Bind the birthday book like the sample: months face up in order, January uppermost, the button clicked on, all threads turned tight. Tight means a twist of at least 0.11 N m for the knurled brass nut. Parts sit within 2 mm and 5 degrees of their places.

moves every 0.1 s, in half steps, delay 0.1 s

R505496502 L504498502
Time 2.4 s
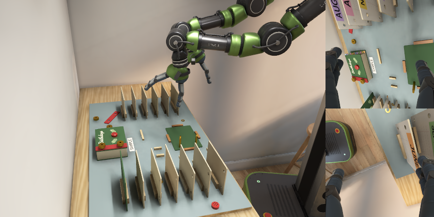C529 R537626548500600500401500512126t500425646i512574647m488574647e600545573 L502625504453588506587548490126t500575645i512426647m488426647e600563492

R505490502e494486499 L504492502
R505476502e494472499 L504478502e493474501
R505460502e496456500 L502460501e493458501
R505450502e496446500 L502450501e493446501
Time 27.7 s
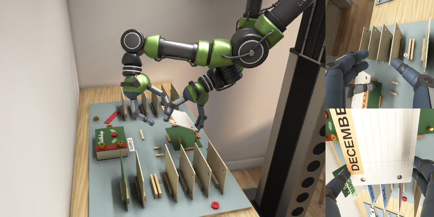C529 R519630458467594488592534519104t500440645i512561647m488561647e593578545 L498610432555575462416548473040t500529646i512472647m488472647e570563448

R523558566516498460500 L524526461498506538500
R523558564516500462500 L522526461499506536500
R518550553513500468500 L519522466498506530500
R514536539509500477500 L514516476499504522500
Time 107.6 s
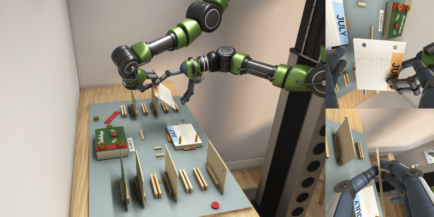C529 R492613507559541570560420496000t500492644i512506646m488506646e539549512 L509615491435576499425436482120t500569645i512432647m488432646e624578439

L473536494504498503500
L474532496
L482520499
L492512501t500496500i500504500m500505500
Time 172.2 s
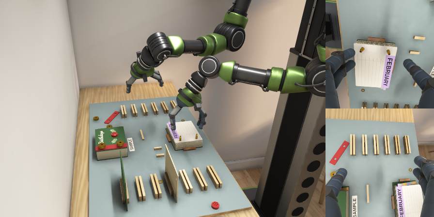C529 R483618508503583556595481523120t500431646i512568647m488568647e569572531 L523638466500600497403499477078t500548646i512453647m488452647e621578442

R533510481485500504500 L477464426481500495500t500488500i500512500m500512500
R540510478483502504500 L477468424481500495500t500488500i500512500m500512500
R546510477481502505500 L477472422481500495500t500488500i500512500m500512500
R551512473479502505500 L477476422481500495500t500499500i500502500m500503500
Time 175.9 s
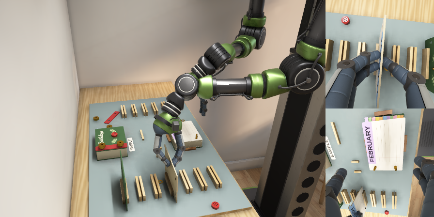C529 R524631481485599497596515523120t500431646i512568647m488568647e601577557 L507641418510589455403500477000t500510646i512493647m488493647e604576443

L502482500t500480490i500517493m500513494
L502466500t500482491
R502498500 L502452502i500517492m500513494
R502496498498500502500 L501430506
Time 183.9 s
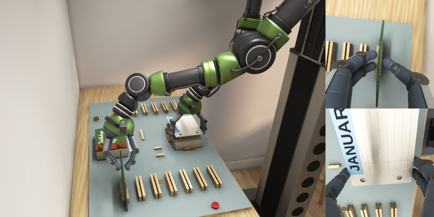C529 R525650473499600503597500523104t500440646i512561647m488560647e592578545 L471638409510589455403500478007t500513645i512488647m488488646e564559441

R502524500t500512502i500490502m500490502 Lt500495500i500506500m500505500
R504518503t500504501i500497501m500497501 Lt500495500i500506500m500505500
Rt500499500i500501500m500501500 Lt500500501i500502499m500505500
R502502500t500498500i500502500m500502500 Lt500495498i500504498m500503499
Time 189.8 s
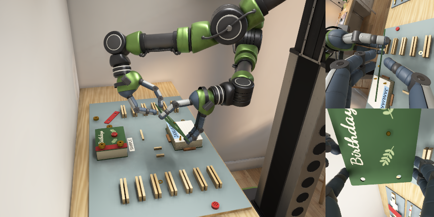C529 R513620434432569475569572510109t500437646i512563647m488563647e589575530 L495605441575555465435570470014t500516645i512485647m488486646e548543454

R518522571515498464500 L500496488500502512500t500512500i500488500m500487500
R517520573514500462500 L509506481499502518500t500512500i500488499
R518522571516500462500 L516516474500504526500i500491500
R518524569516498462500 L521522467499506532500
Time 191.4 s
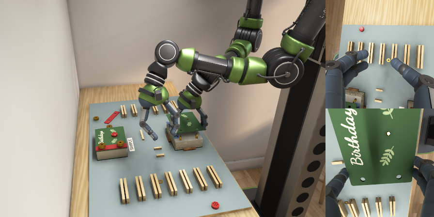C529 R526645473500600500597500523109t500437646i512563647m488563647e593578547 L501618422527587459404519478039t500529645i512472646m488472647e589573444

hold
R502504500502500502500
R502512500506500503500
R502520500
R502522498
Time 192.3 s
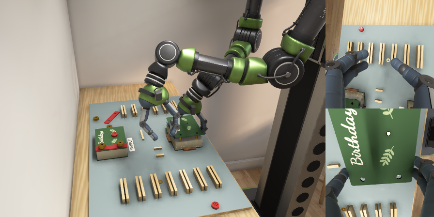C529 R526650473499600503597500523109t500437646i512563647m488563647e592578545 L501618422527587459404519478039t500529645i512472646m488472647e590573444

R502514500t500504501i500497501m500496501
R502508500t500499500i500501500m500501500
Rt500498500i500502500m500502500
R502494500t500497500i500503500m500503500
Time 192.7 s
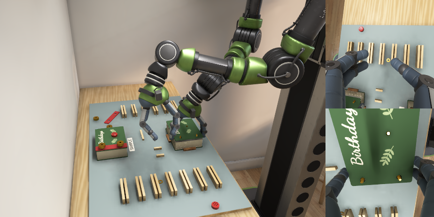C529 R526653473499600503597500523112t500436646i512564647m488564647e592578545 L501618422527587459404519478039t500529645i512472646m488472647e590573444

R502468500t500496500i500504500m500504500
R502440502t500495500i500504500m500504500
R502432502m500503500
R502440502
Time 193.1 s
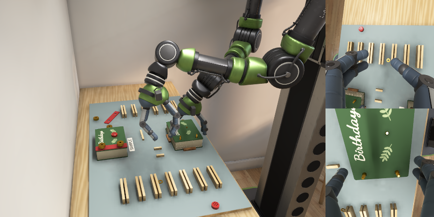C529 R526647473499600502597500523121t500431646i512569647m488569647e593578546 L501618422527587459404519478039t500529645i512472646m488472647e590573444

R502462500
hold
hold
hold
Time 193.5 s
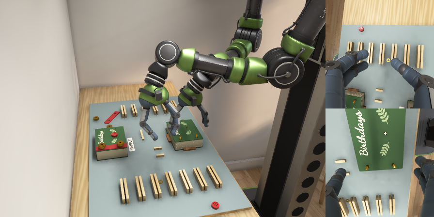C529 R526641473499600503597500523123t500429646i512570647m488570647e593578546 L501618422527587459404519478039t500529645i512472646m488472647e590573444

hold
Rt500499500i500501500m500501500
Rt500498500i500502500m500502500
Rt500497500i500503500m500503500
Rt500497500i500503500m500503500
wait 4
R480496513500504500500t500504500i500496500m500495500 L498484486499494506500
R454492525500508500500t500512500i500488500m500488500 L493470469498490512500
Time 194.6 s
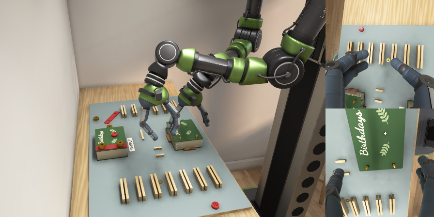C529 R526641473499600503597500523126t500425646i512574647m488574646e593578546 L501618422527587459404519478039t500529645i512472646m488472647e590573444

R423488539498514500500m500488500 L488454448499484520500
R406486547498518502500t500510499i500490499m500489499 L483444437498482524500
R397486553500520502500t500510499i500490499m500489499 L484442433498480526500
R394486557500520502500t500511500i500489500m500488500 L483444435496480524500
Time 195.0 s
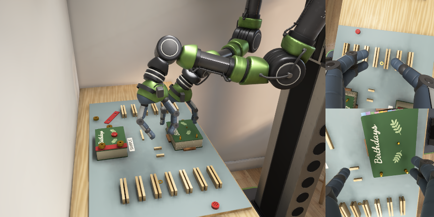C529 R512639480500600502599500514104t500438646i512560647m488559647e589577544 L498610413520590461405508469039t500529645i512472646m488472647e589572441

R392484557500520500500t500512500i500488500m500487500 L487454450497484520500
R392484557500520500500t500512499i500488499m500487496 L491466464498490514500
R392484557500520502500t500512495i500488495m500488492 L497482481499494508500
R392486557500520502500t500512489i500488489m500487485
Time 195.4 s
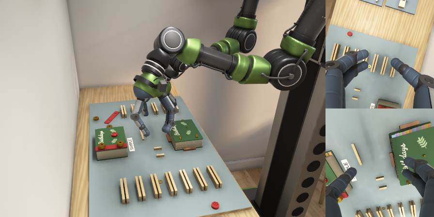C529 R493636491500600501600500502075t500453645i512546646m488543644e580576539 L496602404514591462408497460039t500529645i512472646m488472647e588572440

R392484557500520502500t500513485i500487485m500488488 L502496498
R392484557500520502500t500511488i500489488m500489492
R392484557500520502500t500511493i500490493m500490497
R392484557500520502500t500500499i500500499m500501499
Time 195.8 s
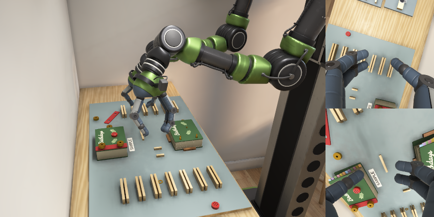C529 R474634501500600501599500490044t500468630i512530631m488529631e567572537 L496602404513591462409496459039t500529645i512472646m488472647e588572440

R392484557500520500500t500505498i500496499m500497499
R394484557500520500500t500503500i500498500m500499500
R399484554500518502500t500506498i500496499m500495499
R408486549500518502500t500502500i500497500m500497500
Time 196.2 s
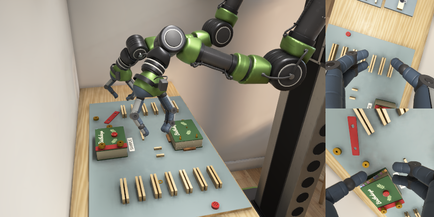C529 R454632511500600500597500478036t500473629i512527630m488526630e551565535 L496602404513591462409496459039t500529645i512472646m488472647e588572440

R427488540500514502500t500502500
R449490529500510502500t500506498i500495499m500496499
R473492516t500501500i500499500m500499500
Rt500504499i500497499m500496499
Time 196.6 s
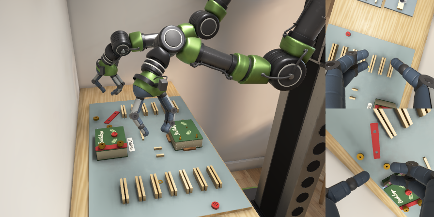C529 R442630518500600500595500470028t500478628i512523630m488522630e541559535 L495602404513591461409496459039t500529645i512472646m488472647e589572440

Rt500498502i500501501m500501501
R502498500500500500500
Ri500501501
hold
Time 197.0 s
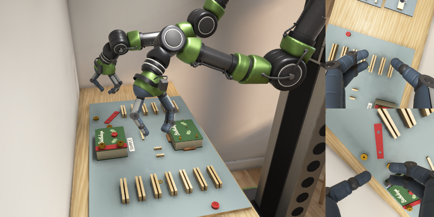C529 R441630519500600500595500469029t500477629i512523630m488522630e541559535 L496602404513591461409496459039t500529645i512472646m488472647e589572440

R502500500m500501500 L502500500
R504508501e496506499 L502508500e496508499
R504522501e496522499 L502524500e496524499
R504540501e494538499 L502542500e496540499
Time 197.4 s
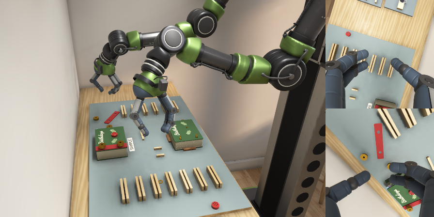C529 R441631519500600500595500469030t500476630i512523631m488523631e541560535 L496603404513591462409496459039t500529645i512472646m488472647e589574440

R502554498e492544497 L502556500e498548500
R502560498e492544497 L502558500e498550500
R500554500e492544497 L502554500e498550500
R502550500e494546499 L502550500e496550499
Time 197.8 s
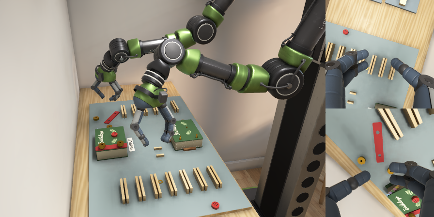C529 R441641518500600500595500469030t500476630i512523631m488523631e540569535 L495613404513591462409496459039t500529645i512472646m488472647e589582440

R502548502e496548499 L504548501e496550499
R504542501e498550500 L504542501e494550499
R502526500e498540500 L502528500e494540499
R502510500
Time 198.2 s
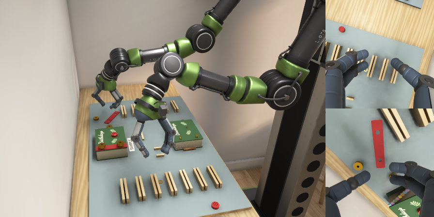C529 R441649519500600500595500469030t500476630i512523631m488523631e541578535 L496621404513591462409496459039t500529645i512472646m488472647e589591440

hold
hold
hold
hold
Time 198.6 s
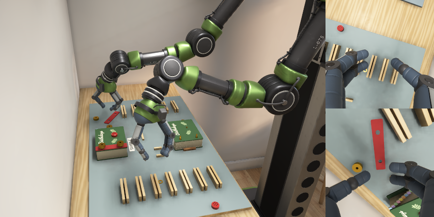C529 R441650519500600500595500469030t500476630i512523631m488523631e541579535 L495622404513591461409496459039t500529645i512472646m488472647e588592440

R504500501
R504510501
R504522503500502500500 L502498500
R504534503
R503542505
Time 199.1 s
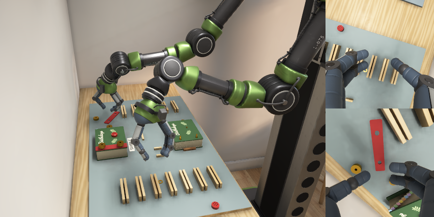C529 R441653519500600500595500469030t500476630i512523631m488523631e540578535 L495622404513591461409496459039t500529645i512472646m488472647e588592440

R506550503
R506550503
R504542501
R502530500
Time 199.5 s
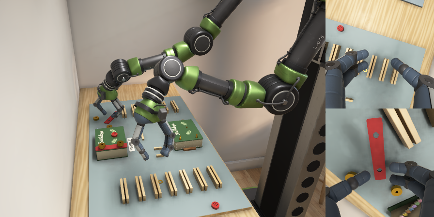C529 R442661519500600500595500469030t500476630i512523631m488523631e537576534 L495622404513591461409496459039t500529645i512472646m488472647e588592440

R504520501
R504512501
hold
hold
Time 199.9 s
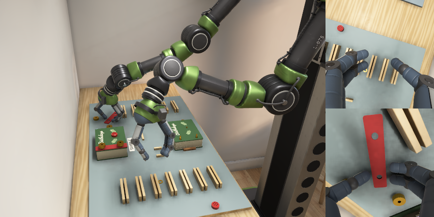C529 R441665519500600500595500469029t500477629i512523631m488523631e535574534 L495622404513591462409496459039t500529645i512472646m488472647e588592440

hold
Rt500499500
hold
Rt500503500i500496500m500496500
Rt500504501i500495500m500495500
Ri500495500m500495500
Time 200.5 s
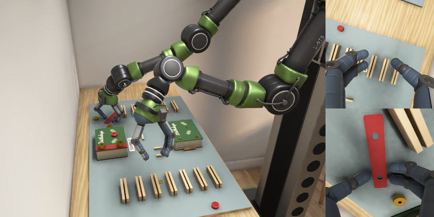C529 R441665519499600500595501469025t500479629i512520631m488520631e535574534 L495622404513591462409496459039t500529645i512472646m488472647e588592440

R504500501t500504501i500495500m500495500
Rt500505500i500495500m500495500
Rt500505500i500495500m500495500
Rt500505500i500495500m500495500
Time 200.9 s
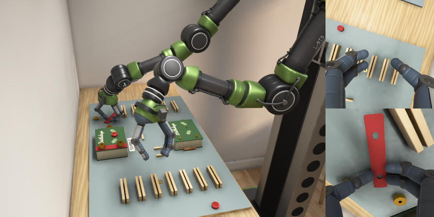C529 R441665519499600500595501469015t500483629i512516631m488515631e535574534 L496622404513591462409496459039t500529645i512472646m488472647e588592440

Rt500501499i500499499m500499499
Rt500502498i500498498m500497498
R506500501t500503497i500497497
Rt500505498i500496498m500496498
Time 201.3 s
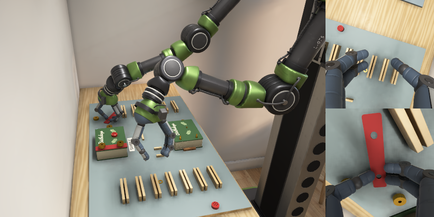C529 R441665519500600500595500469014t500484628i512515630m488515631e535574534 L495622404513591462409496459039t500529645i512472646m488472647e588592440

hold
R504498503t500506498i500495498m500495498
Rt500506497
hold
hold
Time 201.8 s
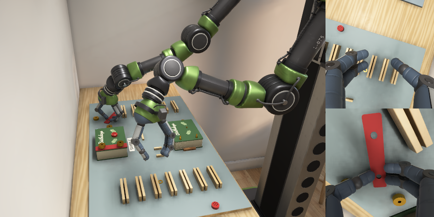C529 R441665519500600500595500469014t500484629i512515631m488515631e535574534 L496622404513591462409496459039t500529645i512472646m488472647e588592440

R502494500 L502494500
R502482500e492476499 L502482500e496482499
R502464500e492458499 L502464500e496464499
R502444500e496446499 L502448500e496450499
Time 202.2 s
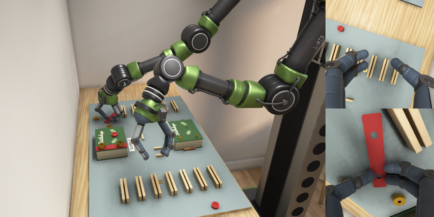C529 R441664519500600500595500469014t500484629i512515631m488515631e535572534 L495620404513591461409496459039t500529645i512472646m488472647e588590440

R504434501e502450500 L504438501e494446499
R506436501e502450500 L504438501e494448499
R504442501e496446499 L502444502e496448499
R504448501e492442499 L502448502e496448499
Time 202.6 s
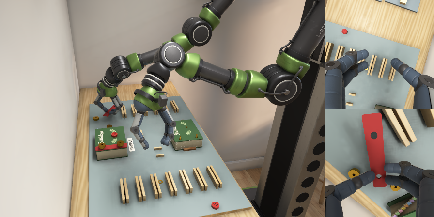C529 R442653519500600500595500469014t500484629i512515631m488515631e537564534 L496610404513591461409496459039t500529645i512472646m488472647e588581439

R502452500e488438496 L502454500e498448500
R502462500e484436496 L502464500e500450500
L502480500
hold
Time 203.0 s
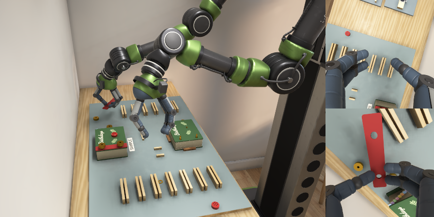C529 R441646519500600500595500469014t500484629i512515631m488515631e535554534 L495602404513591462409496459039t500529645i512472646m488472647e588572440

R504496501
L502496500
hold
hold
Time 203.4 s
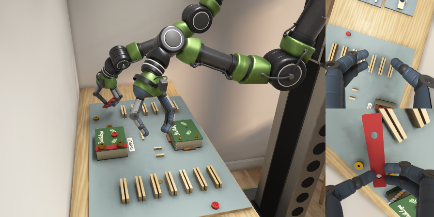C529 R441645519500600500595500469014t500484629i512515631m488515631e535554534 L495602404513591462409496459039t500529645i512472646m488472647e588572440

R526498488500510500500
R552498473500520500500
R583500456500530500500
R603500445500536500500
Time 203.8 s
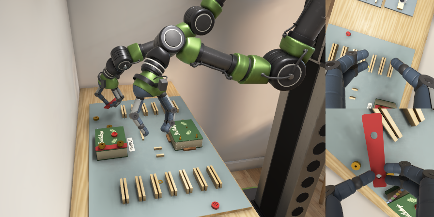C529 R446646516500600500592500462014t500484629i512515631m488515631e543560533 L495602404513591461409496459039t500529645i512472646m488472647e588572440

R614500438500540500500
R617500436500542500500
R615502436500542500500
R615502436500544498500
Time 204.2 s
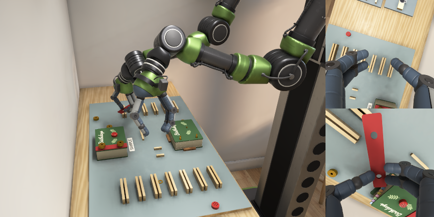C529 R466646505499600500580500441014t500484629i512515631m488515631e557568530 L496602404513591462409496459039t500529645i512472646m488472647e588572440

R615502436500544498500
R615502436500542498500
R615502436500542498500
R615502436500542498500
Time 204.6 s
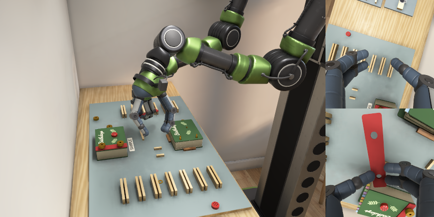C529 R486646493499600500562500422014t500484629i512515631m488515631e567571528 L495602404513591462409496459039t500529645i512472646m488472647e588572440

R615502436498542498500
R615502436498542498500
R610502440498540498500
R601502444500538498500
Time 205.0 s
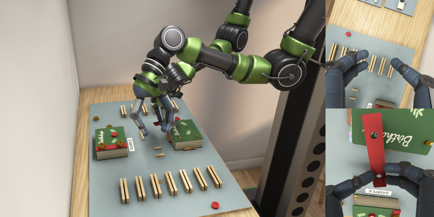C529 R505647481499600500540500408014t500484629i512515631m488515631e573572525 L496602404513591462409496459039t500529645i512472646m488472647e588572440

R579502455500530498500
R557500468500522498500
R533500483
hold
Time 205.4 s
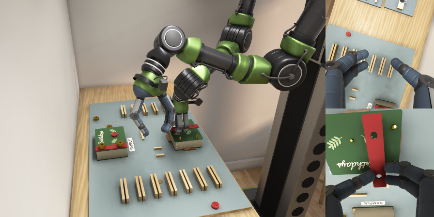C529 R518647473499600500523501403014t500484629i512515631m488515631e575571522 L496602403513591462409496459039t500529645i512472646m488472647e588572440

hold
hold
R505500482
R509502465
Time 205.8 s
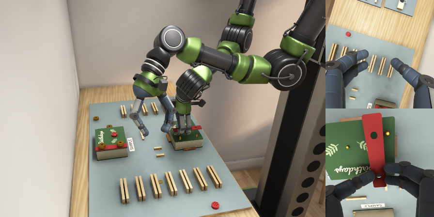C529 R520648472500600500522500402014t500484629i512515631m488515631e574571522 L495602404513591462409496459039t500529645i512472646m488472647e588572440

R509506467
R507510483
R505512497
R502512502
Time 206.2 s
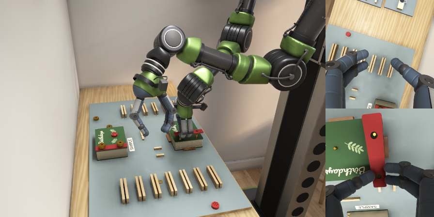C529 R520649468500600500522500402014t500484629i512515631m488515631e573569518 L496602403513591462409496459039t500529645i512472646m488472647e588572440

R502512502
R500512502
R502514502
R502514502
